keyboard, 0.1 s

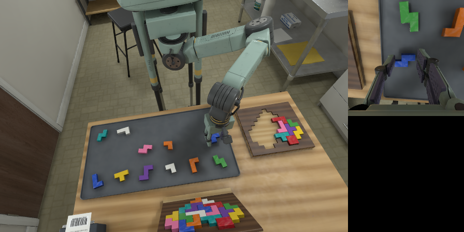R 98 644 317, 0 100 0, -98 0 -22, 45. Base. Camera 704, -8 83 55, 100 10 0

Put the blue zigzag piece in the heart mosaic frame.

> a1 f2
